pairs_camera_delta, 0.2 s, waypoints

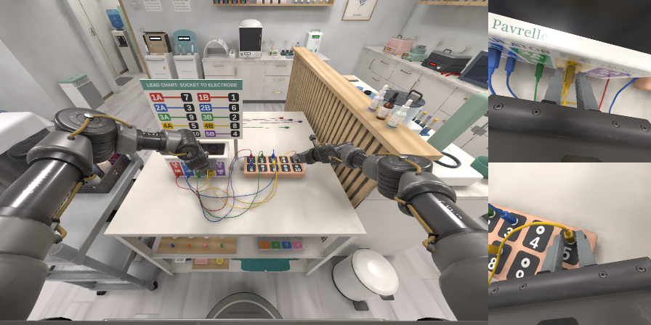R 293 -35 911, -37 2 93, 87 -35 36, 21. L -180 27 806, -1 21 98, 100 0 1, 21. Base. Head 0 45. Camera 690, 0 -71 -71

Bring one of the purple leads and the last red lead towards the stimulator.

R: position x=+3 y=+1 z=-11 rotation rx=-0.3 ry=+0.9 rz=+0.2 | L: position x=+0 y=-2 z=-8 | base forward=+0 left=+0 turn_left=+0.0 | head pan=+0.1 tilt=+0.0
